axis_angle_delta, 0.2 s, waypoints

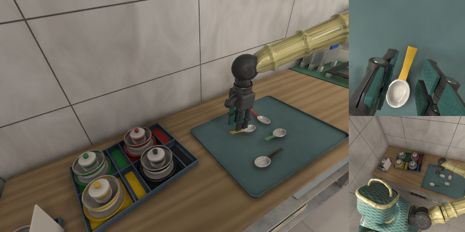R 629 -345 75, 0 1 -100, 96 -27 0, 34. Base. Camera 299 162 559, 68 -43 -59, -60 -79 -11

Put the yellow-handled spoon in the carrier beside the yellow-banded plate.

position: 0.0 -0.1 -2.0; rotation: -0.53 0.08 0.84 0.6
base: 0.1 0.0 0.0
